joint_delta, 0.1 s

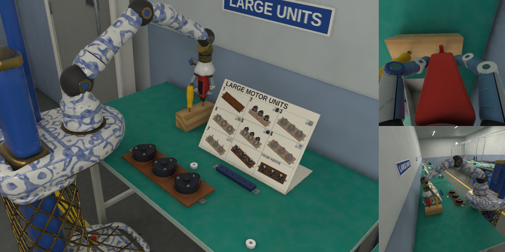R joints 0 50 -10 73 10 58 20, 631 -56 144, 0 1 -100, 85 -53 0, 38, tips 0 -29 145, 27 14 146, -19 11 145. Torso joints 588. Base. Camera -468 -1108 871, 59 62 -51, 72 -69 1

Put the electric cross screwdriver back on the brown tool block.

R500501501502500496499485t501533482i464469471m521489488
